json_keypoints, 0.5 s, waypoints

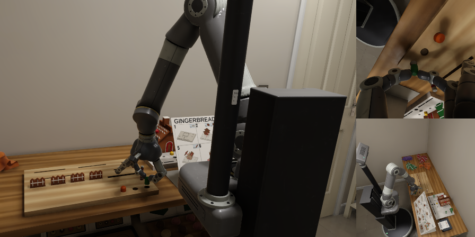R 397 199 56, 17 -9 -98, 75 66 7, 12, tips 0 -21 157, 30 116 165, 0 14 160, -30 115 165. Base. Camera -630 497 594, 90 -36 -26, -35 -93 7
{"arm": {"points": [377.4, 209.2, 173.8, 385.2, 188.2, 54.8, 409.5, 209.5, 57.1], "thumb": [0.0, -21.4, 157.5], "index": [30.3, 115.7, 164.7], "middle": [0.0, 14.3, 159.7], "ring": [-30.3, 114.9, 165.0]}, "base": [0.0, 0.0, 0.000]}

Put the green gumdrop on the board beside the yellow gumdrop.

{"arm": {"points": [408.3, 216.2, 264.6, 420.6, 199.1, 146.1, 435.6, 212.2, 147.4], "thumb": [0.0, -20.0, 156.7], "index": [30.3, 113.9, 165.9], "middle": [0.0, 12.1, 158.3], "ring": [-30.3, 110.8, 167.5]}}
